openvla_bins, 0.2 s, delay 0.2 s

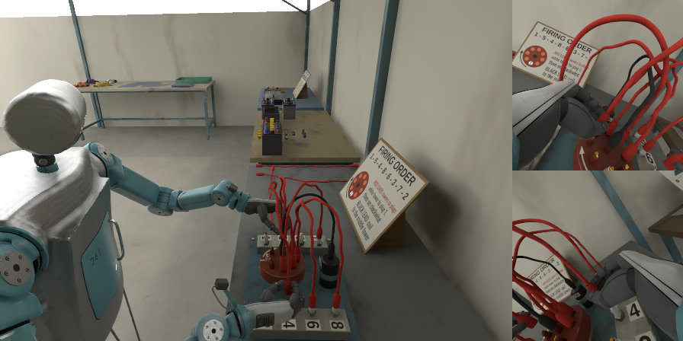R 76 283 752, 38 -25 89, 92 15 -35, 12, tips 15 34 124, 21 61 125, 4 62 125. L 77 175 923, 44 70 -57, -89 23 -40, 12, tips 14 -32 124, 20 -59 125, 5 -59 125. Base. Camera 699, -2 -91 -41

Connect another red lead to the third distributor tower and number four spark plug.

128 136 131 127 128 127 1 128 128 128 128 128 128 128 128 128 128 136 131 130 127 130 1 128 128 129 128 128 128 128 128 128 128 128 128
